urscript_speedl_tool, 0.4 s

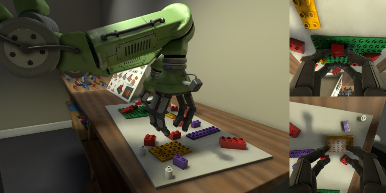R 72 192 475, 0 100 0, -87 0 -50, 42, tips 18 -29 147, 18 29 147, -18 29 146, -18 -29 146. L 26 228 806, -16 91 37, -92 1 -40, 25, tips 18 19 146, 18 -22 146, -18 -6 141, -18 5 141. Base. Camera 1018, 0 23 97, 100 0 0

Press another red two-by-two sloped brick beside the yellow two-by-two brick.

speedl(in_tool([-0.001, 0.002, -0.001, 0.00, 0.00, 0.00]), a=5) # right
rq_move(171) # right
set_thumb([0.000, 0.000, 0.000]) # right
set_index([0.000, 0.000, 0.000]) # right
set_middle([0.000, 0.000, 0.000]) # right
set_ring([0.000, 0.000, 0.000]) # right
speedl(in_tool([0.010, 0.004, 0.020, 0.00, 0.00, 0.00]), a=5) # left
rq_move(235) # left
set_thumb([0.000, 0.000, 0.000]) # left
set_index([0.000, 0.000, 0.000]) # left
set_middle([0.000, 0.000, 0.000]) # left
set_ring([0.000, 0.000, 0.000]) # left
set_base([0.000, 0.000, 0.000])
